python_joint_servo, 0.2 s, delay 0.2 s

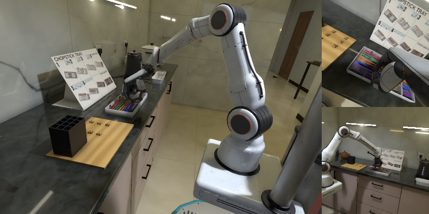R joints 30 23 99 26 54 -77, 627 -179 893, -12 18 -98, 98 20 -9, 0, tips 25 55 155, 26 75 157, 9 63 92, -14 60 82, -31 58 74. Torso joints 440. Base. Camera 162 647 1309, 31 -85 -42, -92 -37 9
arm.servo_j([0.521, 0.403, 1.726, 0.456, 0.941, -1.342])
arm.gripper.move(0.000)
arm.move_thumb(0.025, 0.055, 0.155)
arm.move_index(0.026, 0.075, 0.157)
arm.move_middle(0.009, 0.063, 0.092)
arm.move_ring(-0.014, 0.060, 0.082)
arm.move_little(-0.031, 0.058, 0.074)
torso.move(0.440)
base.move(0.000, 0.000, 0.000)

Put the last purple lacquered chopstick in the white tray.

arm.servo_j([0.527, 0.412, 1.722, 0.461, 0.952, -1.348])
arm.move_thumb(0.025, 0.058, 0.152)
arm.move_index(0.028, 0.071, 0.154)
arm.move_ring(-0.015, 0.061, 0.081)
arm.move_little(-0.030, 0.057, 0.075)
